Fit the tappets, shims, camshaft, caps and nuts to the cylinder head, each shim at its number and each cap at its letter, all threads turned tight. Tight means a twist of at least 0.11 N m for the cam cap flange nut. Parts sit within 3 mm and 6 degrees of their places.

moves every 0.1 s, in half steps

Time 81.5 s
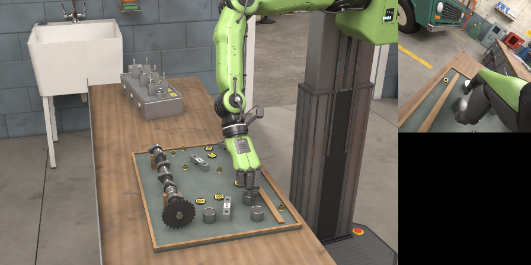C526 R527662504504600504523503403029t515517624i515577625m506543574r490540566e524558573

hold
hold
R502506501499508502500
R502512501499518502500
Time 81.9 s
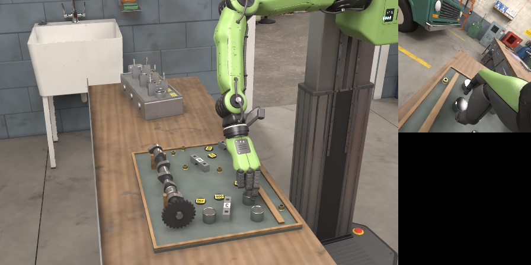C526 R528663504504600503519502402029t515517624i515577625m506543574r490540566e524559573

R503512500499524502500
R502510501497524503500
R503508503496522505500
R502508504497520503500
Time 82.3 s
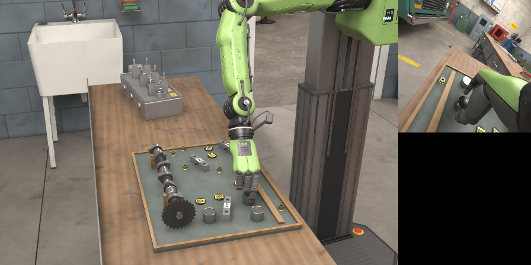C526 R528665504502600501504501400029t515517624i515577625m506543574r490540566e524559574

R500504503499514502500
hold
hold
hold
Rt500509500i500491500
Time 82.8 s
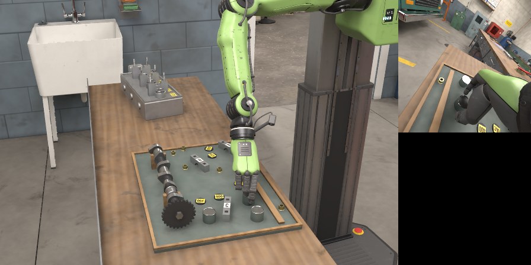C526 R528665505502600500498500400029t515517624i515577625m506543574r490540566e524559574

Rt500512500i500488500
Rt500509500i500491500
Rt500505499i501495499m500500499
Rt501510498i502490497m500500497r500501498
